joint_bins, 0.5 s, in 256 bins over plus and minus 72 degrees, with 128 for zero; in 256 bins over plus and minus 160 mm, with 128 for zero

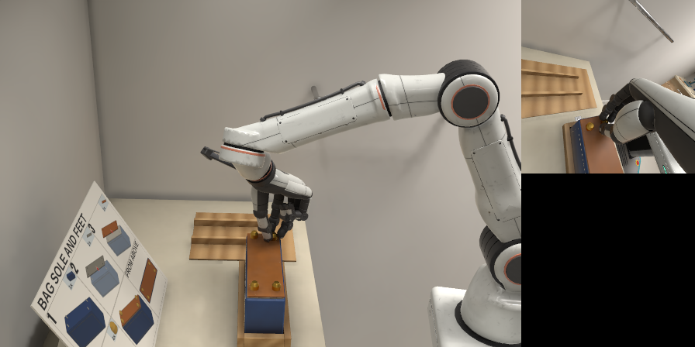R joints -3 20 95 -64 107 98, 558 -94 141, 1 0 -100, -53 -85 0, 8, tips 21 51 177, 34 76 178, 8 84 178, -14 58 89, -30 57 80. Torso joints 435. Base. Camera 431 1058 862, 12 -89 -45, -99 -16 4

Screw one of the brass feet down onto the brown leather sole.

131 94 171 135 46 86 17 128 129 128 128 131 128 129 127 128 128 127 131 128 127 131 128 128 128 128
